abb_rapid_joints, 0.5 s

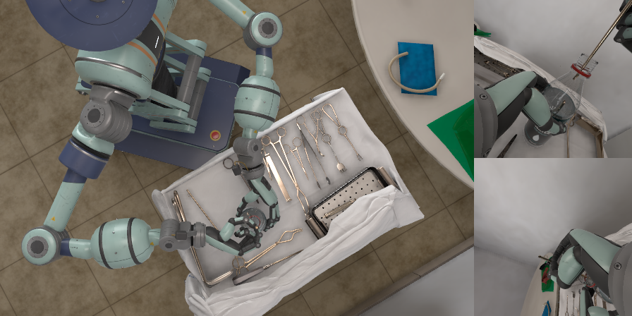R joints 109 107 -106 132 36 -14 151, 490 -379 322, 64 77 5, 76 -62 -18, 0, tips 17 40 105, 19 52 107, 7 44 65, -10 42 58. L joints 75 -12 -92 75 24 -35 128, 483 -380 122, -15 -85 -51, -98 18 0, 69, tips 15 -3 124, 21 -87 125, 4 -88 125, -12 -86 121. Torso joints 320. Camera 421 -332 1525, -2 8 -100, 97 26 0
T_ROB_R: MoveAbsJ [109.1,107.4,-105.7,131.7,35.6,-14.3,151.3], vmax, fine, tool0;
T_ROB_R: g_MoveTo 0.0;
T_ROB_R: Set_thumb [17.2,39.8,105.4];
T_ROB_R: Set_index [19.3,51.6,107.1];
T_ROB_R: Set_middle [6.6,44.5,65.3];
T_ROB_R: Set_ring [-10.0,42.4,58.1];
T_ROB_L: MoveAbsJ [75.0,-12.5,-92.2,75.0,24.2,-35.1,127.8], vmax, fine, tool0;
T_ROB_L: g_MoveTo 69.4;
T_ROB_L: Set_thumb [15.2,-3.4,124.2];
T_ROB_L: Set_index [21.4,-87.4,125.2];
T_ROB_L: Set_middle [4.2,-88.1,125.3];
T_ROB_L: Set_ring [-12.1,-86.1,121.3];
Set_torso [320.5];

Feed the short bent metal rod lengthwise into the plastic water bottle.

T_ROB_R: MoveAbsJ [123.1,111.1,-127.6,130.3,16.2,-10.4,158.6], vmax, fine, tool0;
T_ROB_R: Set_thumb [21.5,52.4,99.3];
T_ROB_R: Set_index [22.7,37.7,95.7];
T_ROB_R: Set_middle [6.6,44.0,65.7];
T_ROB_R: Set_ring [-10.0,42.1,58.2];
T_ROB_L: MoveAbsJ [75.0,-12.4,-92.2,75.1,24.3,-35.1,127.8], vmax, fine, tool0;
T_ROB_L: g_MoveTo 54.7;
T_ROB_L: Set_thumb [15.4,-9.8,124.4];
T_ROB_L: Set_index [21.2,-84.1,125.3];
T_ROB_L: Set_middle [4.2,-86.3,125.3];
T_ROB_L: Set_ring [-12.1,-85.0,121.3];
